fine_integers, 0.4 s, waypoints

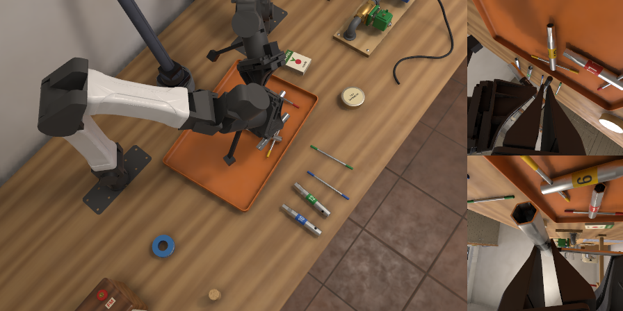R 325 36 95, 23 76 -60, -97 11 -23, 16. L 233 68 104, 62 -40 -68, 5 88 -47, 5. Camera 583 -318 947, -31 25 -92, 77 64 -9
32545,3625,9493,-16035,16099,5343,1571,23307,6845,10441,-1567,23962,-6259,527

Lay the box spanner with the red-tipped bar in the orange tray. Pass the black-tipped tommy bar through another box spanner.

31881,4111,9493,-16035,16099,5342,573,23769,7226,10441,-1817,23914,-6163,427
